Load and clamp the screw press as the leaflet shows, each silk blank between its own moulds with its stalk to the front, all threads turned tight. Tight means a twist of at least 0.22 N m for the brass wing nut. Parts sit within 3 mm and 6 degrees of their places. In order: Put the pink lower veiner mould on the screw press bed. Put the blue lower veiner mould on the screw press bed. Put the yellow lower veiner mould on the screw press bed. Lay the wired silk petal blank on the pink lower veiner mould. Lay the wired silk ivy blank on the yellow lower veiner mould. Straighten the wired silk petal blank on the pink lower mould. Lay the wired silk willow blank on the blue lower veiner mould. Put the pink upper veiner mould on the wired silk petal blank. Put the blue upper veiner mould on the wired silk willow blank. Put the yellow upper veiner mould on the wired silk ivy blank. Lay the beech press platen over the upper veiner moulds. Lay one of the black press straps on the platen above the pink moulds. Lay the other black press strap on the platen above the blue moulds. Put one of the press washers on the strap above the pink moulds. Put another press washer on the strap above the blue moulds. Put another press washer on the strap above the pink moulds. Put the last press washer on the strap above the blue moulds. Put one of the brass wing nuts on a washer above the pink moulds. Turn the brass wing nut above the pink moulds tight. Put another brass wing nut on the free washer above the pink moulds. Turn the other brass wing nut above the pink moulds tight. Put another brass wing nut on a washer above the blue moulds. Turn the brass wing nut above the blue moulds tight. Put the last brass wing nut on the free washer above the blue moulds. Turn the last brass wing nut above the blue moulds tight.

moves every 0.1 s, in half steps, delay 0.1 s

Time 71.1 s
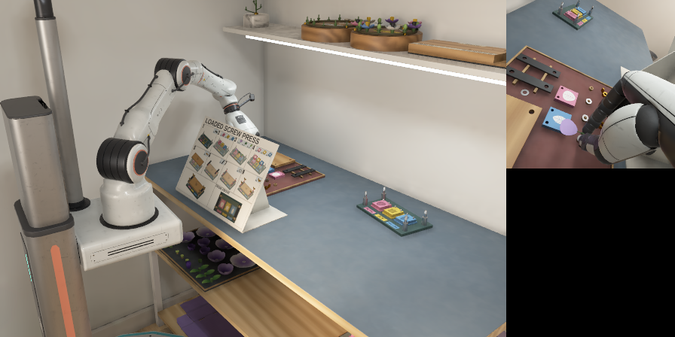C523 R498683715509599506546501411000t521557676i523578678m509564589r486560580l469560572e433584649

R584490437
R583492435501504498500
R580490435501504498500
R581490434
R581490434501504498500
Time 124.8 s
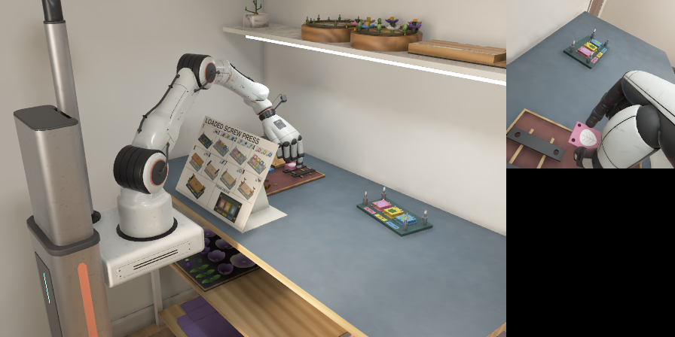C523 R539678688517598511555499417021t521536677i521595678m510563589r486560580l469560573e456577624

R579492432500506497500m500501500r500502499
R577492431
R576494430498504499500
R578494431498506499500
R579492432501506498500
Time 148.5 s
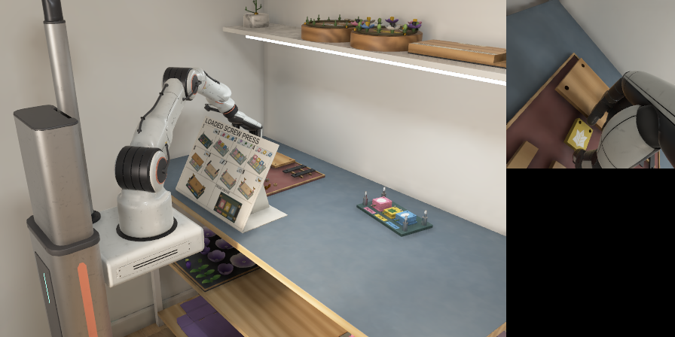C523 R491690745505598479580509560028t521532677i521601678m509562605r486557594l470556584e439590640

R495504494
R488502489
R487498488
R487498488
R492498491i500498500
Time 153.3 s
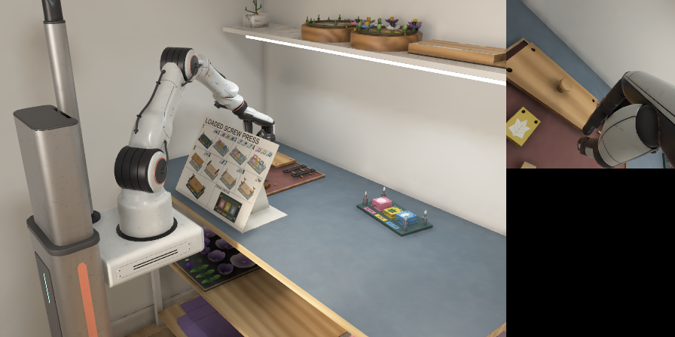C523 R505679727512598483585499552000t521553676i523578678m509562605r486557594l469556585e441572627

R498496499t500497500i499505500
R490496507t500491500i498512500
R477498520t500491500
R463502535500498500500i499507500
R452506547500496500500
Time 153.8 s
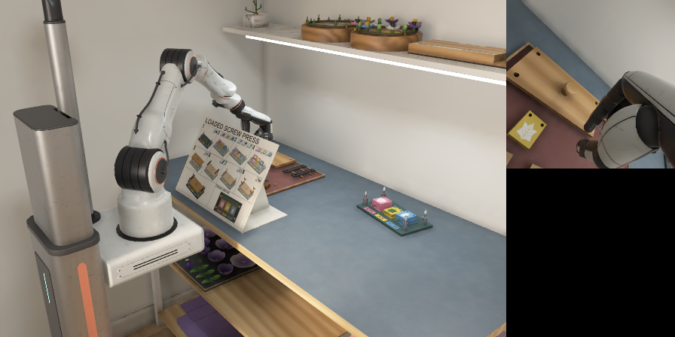C523 R500679732511598483585499553006t521547677i522586678m509562605r486557594l469556585e440575630

R446508555
R442510557500496500500
R447514553
R455518546503496500500
R465526533
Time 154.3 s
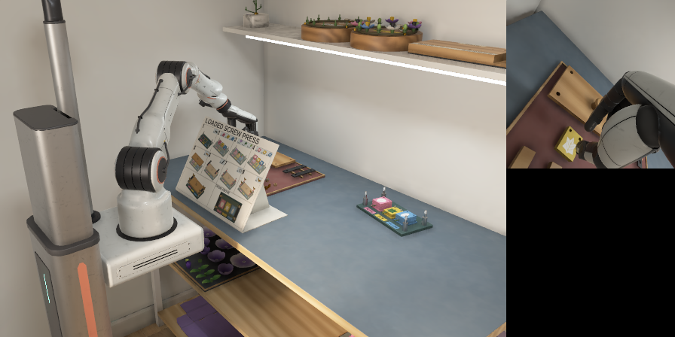C523 R487682746512598483584499555007t521546676i522586678m509562605r486557594l469556585e435584637

R475530523
R485534514502498501500
R494532505
R498524499
R501516496
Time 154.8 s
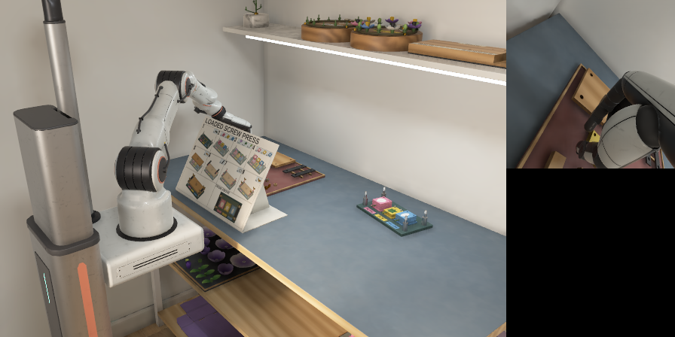C523 R482692751512598484583499556007t521546676i522586678m509562605r486557594l469556585e433593643

R503506492
R507500488
R510496487
R510496487
R507498488
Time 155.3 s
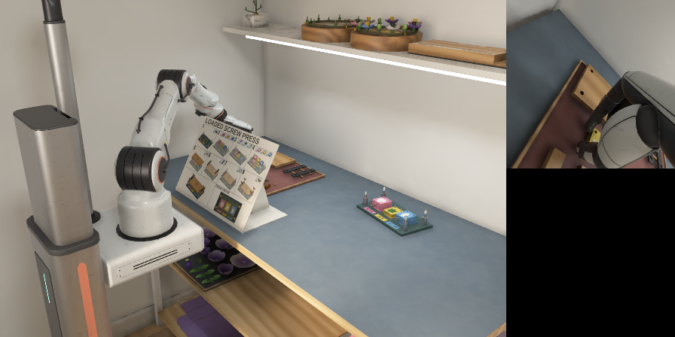C523 R484693749512598484583499556007t522546676i522586678m509562605r486557594l469556585e434592642

R507498488
R504498491
R502496494
hold
R500498497
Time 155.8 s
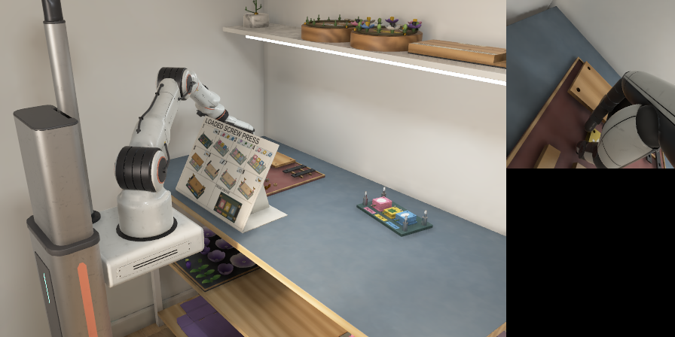C523 R485693748512598484583499556007t522546676i522586678m509562605r486557594l469556585e435590641

hold
hold
R497494500t500497500i500503500
R496490502t500492500i500509500
R497478500t500487500i499514500
R502470494t500485500i499515500
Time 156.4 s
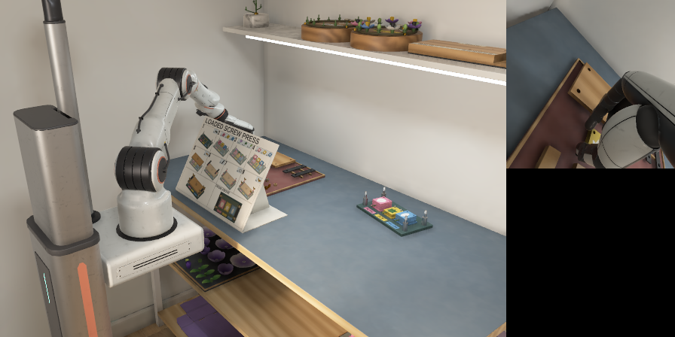C523 R485691748512598484583499556018t521539677i522594678m509562605r486557594l469556585e434590641

R509476484500498500500t500490500
R515490476500496500500
R519496472500496500500
R519496472500496500500
R518496473500496500500
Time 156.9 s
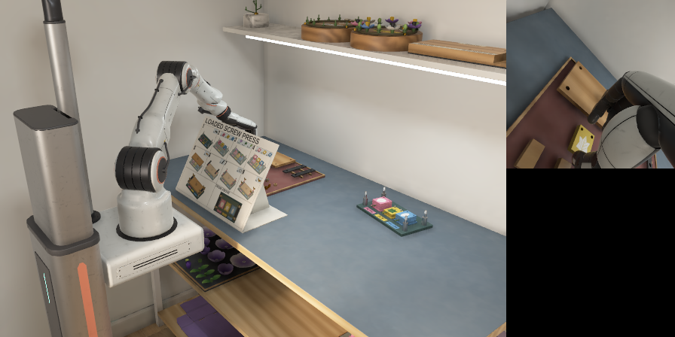C523 R489688743513598484581499559033t521529677i521604678m509562605r486557594l469556585e436583637

R517496475500496500500
R509496482
hold
hold
R500498497
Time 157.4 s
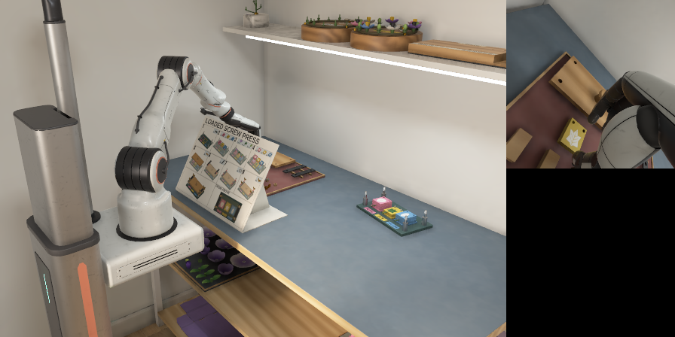C523 R491688740513598485580499561033t521529677i521604678m509562605r486557594l469556585e437580634

hold
hold
R502508497501502498500
R504516498500504497500
R501520498
R500516500
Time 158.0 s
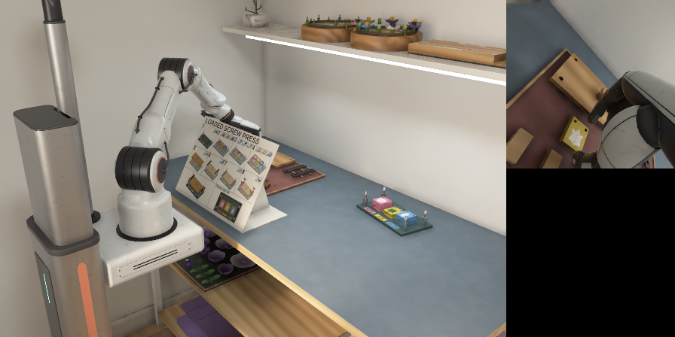C523 R492691740514598484581498559033t521529677i521604678m509562605r486557594l469556585e437582636

R500514497
R500510497
R500504497
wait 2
R499500494t501506500i500495500
R499498494
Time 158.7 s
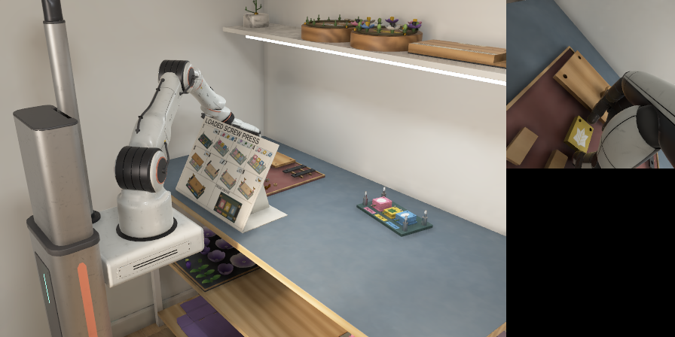C523 R492693740514598484581499559033t521529676i521604678m509562605r486557594l469556585e437583637

Ri500495500
Rt500505500i500499500
Rt500505499i500495499r500500499l501500499
Rt501510498i501490498m500500496r500500496l501500496
Rt502514497i502486497m500499495
R501498498r500500496l501501496
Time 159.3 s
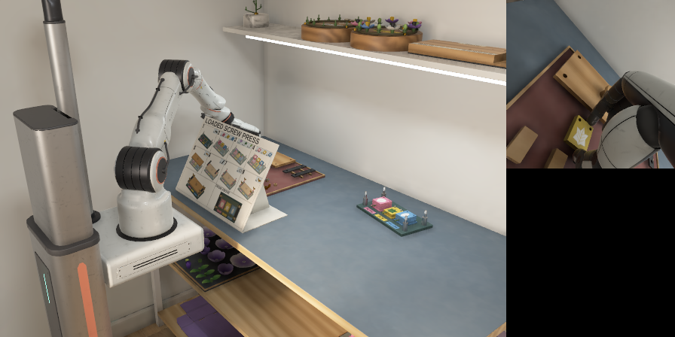C523 R491693739514598484581499559026t521533677i522599678m509562602r486557591l470556582e437583636

R501496498t501515497i501487497m500500495r500500496l501501496
R501492498m500500495r500500496
R500488497r500501496l500501497
R500484497m500500496r500501496l500501497
R500480497m500500496r500501496l500501497
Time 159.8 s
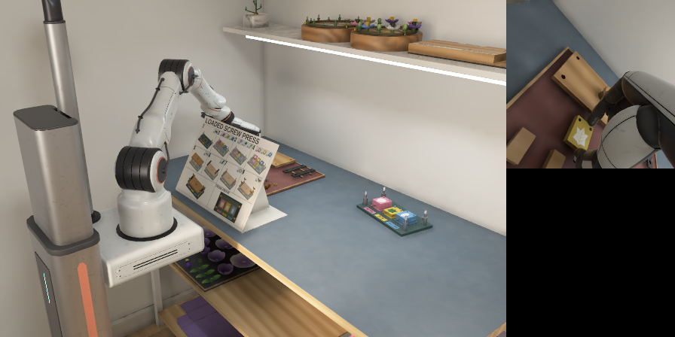C523 R492692740514598484581498559025t521533676i521599678m509561595r486558585l470558577e437582636

R500476497
R500482497m500501497r499501497l500501497
hold
R498496499
Rm500502498r500502499
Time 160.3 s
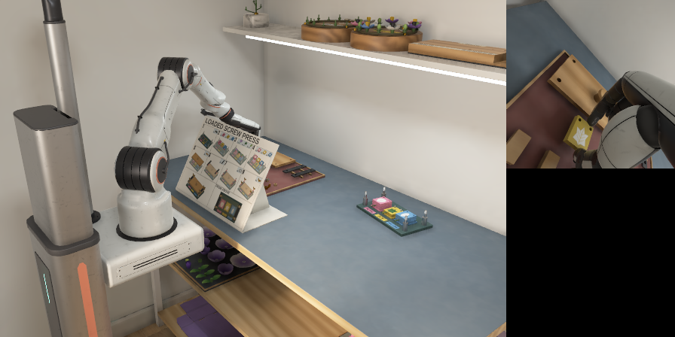C523 R492689739514598484581498559026t521533676i521599678m509562591r486558581l469559573e437581635

R500496497
hold
R500494497r500502499
R501480496
R507464490
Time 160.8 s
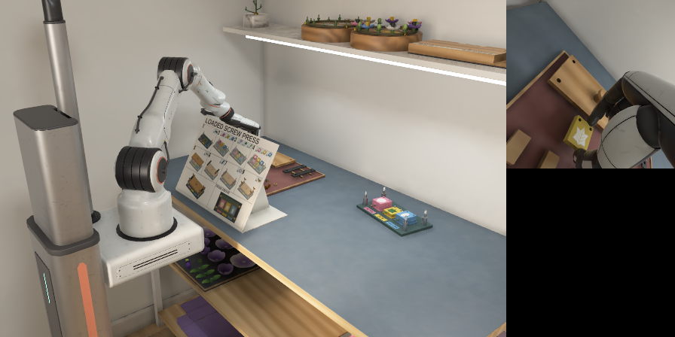C523 R492687739514598484581498559027t521533676i521599678m509564589r486561580l469559573e437580635

R527456471500502500500
R549458449
R566472432500502503500
R574486425500504503500
R578494424
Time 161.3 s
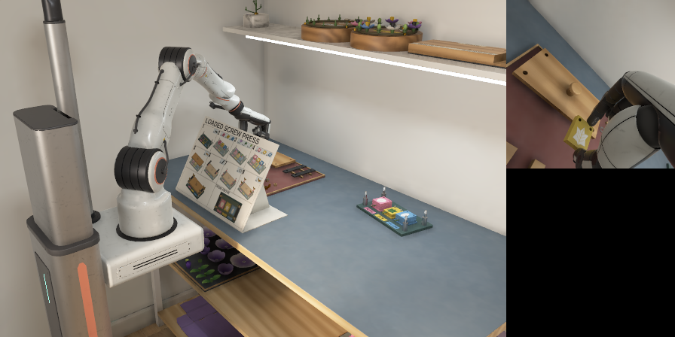C523 R505679726513598484582499557027t521533676i521599678m509564589r486561580l469559573e442570625

R579494422498504499500
R578494421
R576494422500504500500
R578494421500504500500
R578494421498504499500
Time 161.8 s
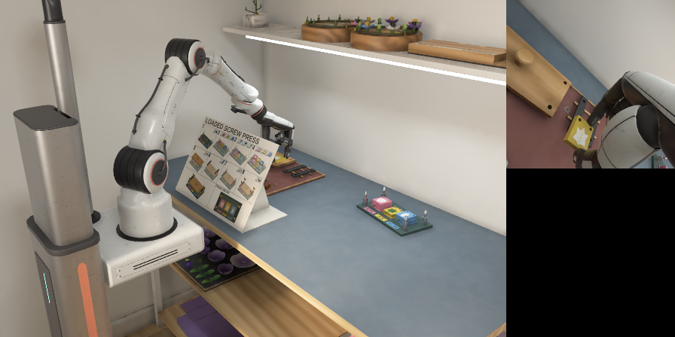C523 R525678707512598484583499555027t521533676i521599678m509564589r486561580l469559573e448565616

R576494422498504499500
R578494421500504500500
R579494422500504500500
R578494421498504499500
R578496421498504499500
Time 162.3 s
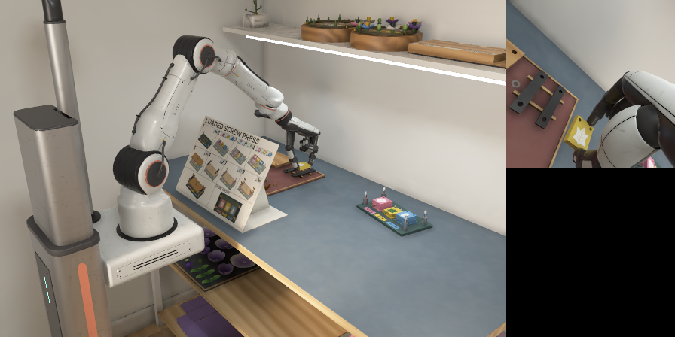C523 R547677685512598483585499553027t521533676i521599678m509564589r486561580l469559573e455561607

R576494422501504498500
R579494422501504498500
R576494422500504500500
R576494422498504499500
R576494422500504497500
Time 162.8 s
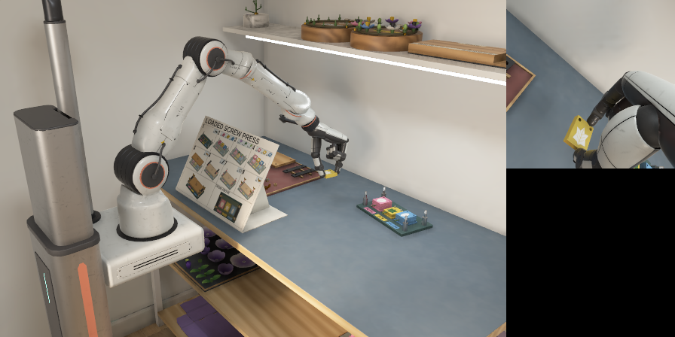C523 R570676662511598482587499549027t521533676i521599678m509564589r486561580l469559573e465562598

R578494421501504498500
R576494422500504500500
R578494424
R576496422500504497500
R578494421
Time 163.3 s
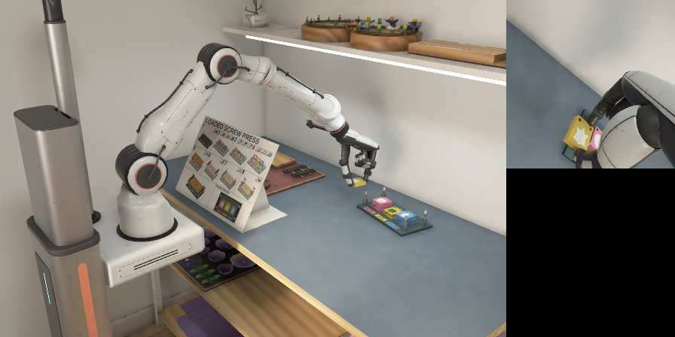C523 R592675640510598482589499546027t521533676i521599678m509564589r486561580l469559573e475566591

R576496422501504498500
R575500424
R569508429
R554522445500502497500
R536536462
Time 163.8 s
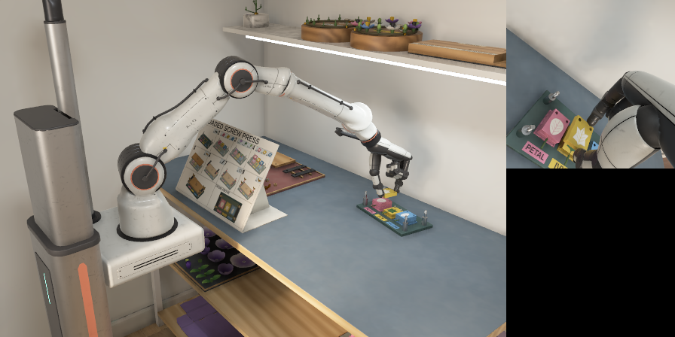C523 R612678621509598482590500544027t521533676i521599678m509564589r486561580l469559573e487575585

R517538480500502497500
R505530494
R497516500
R496506502t500514497
hold
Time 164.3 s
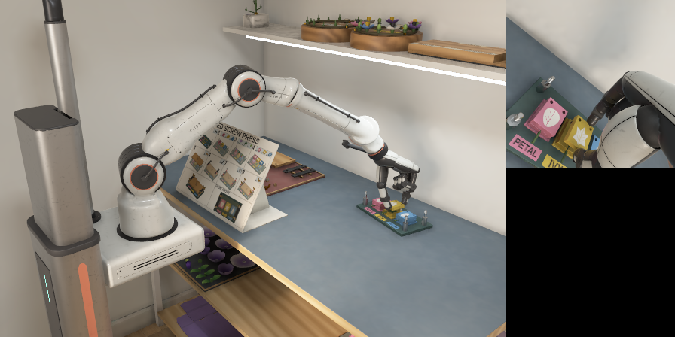C523 R614685618510598482590499544027t521533676i521599678m509564589r486561580l469559573e490579584

hold
hold
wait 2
R496498502
hold
hold
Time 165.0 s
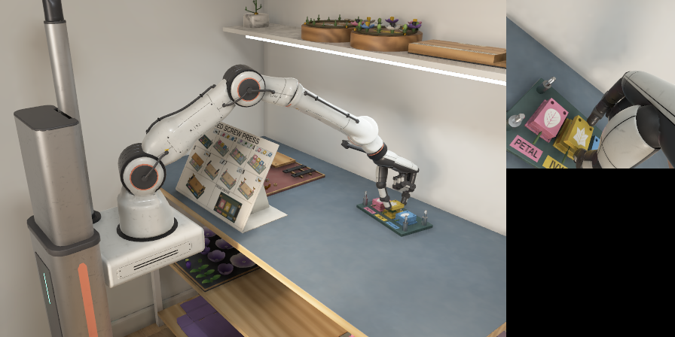C523 R614685619510598482590499543027t520533676i521599678m509564589r486561580l469559573e490579585

hold
R500498497503500500500
R500500497
R498502496503502500500
R496504499
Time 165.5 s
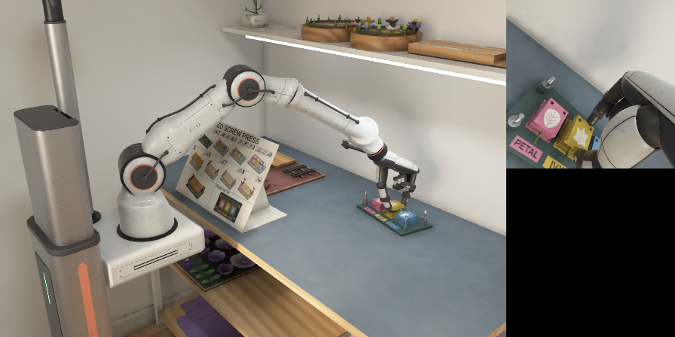C523 R614685619511598483590498543027t520533676i521599678m509564589r486561580l469559573e490579584

R498506499
R501508498
R501508498
R497506500
hold
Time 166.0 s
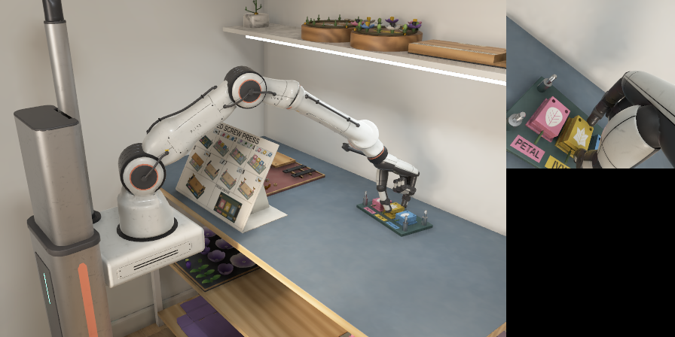C523 R614688618510598483590498543027t520533676i521599678m509564589r486561580l469559573e490580584

R497502500
hold
hold
R498500499498498499500t501510498i502490498
R497496498t500503500i500497500
R496482499t500499500i500501500
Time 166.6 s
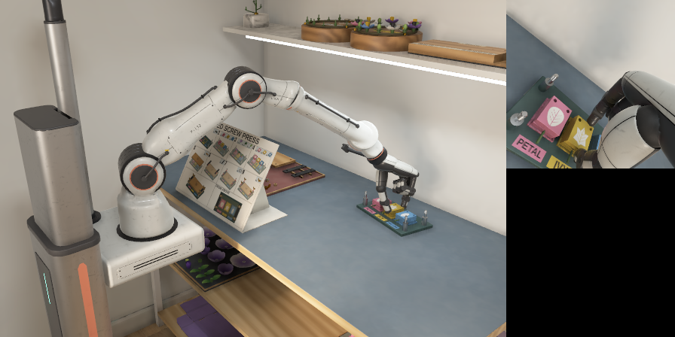C523 R614688619511598483590498543027t520533676i521599678m509564589r486561580l469559573e491580584

R496462502t500499500i500501500
R487440518501500498500t500498500i500502500
R471432535503500500500t500497500i500503500m500499502r500499501l500499501
R454448558502498501500t501497500i500503500m500499507r500496504l500499502
R440474575502496501500i500502500m500499508r500497509l501497508
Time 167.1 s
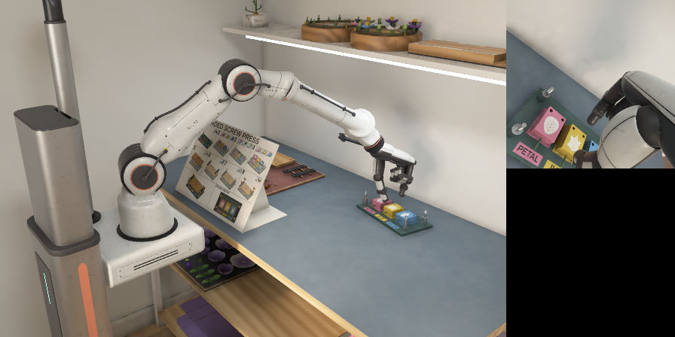C523 R611677623512598484590496543031t520531676i521601678m509564589r486561580l469559573e485574585

R433490585502496501500m500500509r499500507l501498505
R433496585503498502500m499500508r500499505
R433498585503498502500i500501500m499499507r500500503l500500502
R433500585503496502500r500500503
R433498585503496502500r500500503l501500502
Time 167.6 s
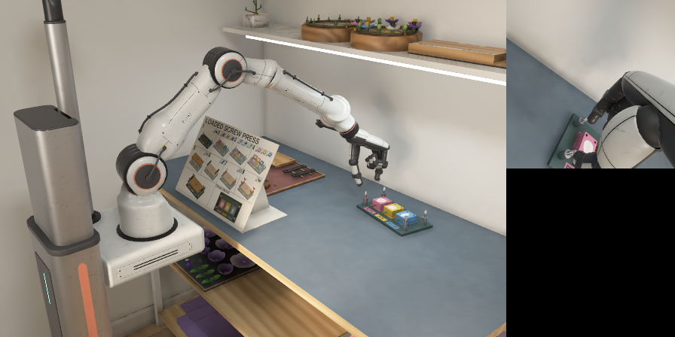C523 R592674648511598487589496546033t521529676i521604678m509562603r486558589l469556580e475567593

R432498587505496504500m500500502r500500503l501500502
R432498587505496504500l501500502
R433498585503496502500r500499502l500500503
R433500582503496502500i500499500
R433500582505494504500
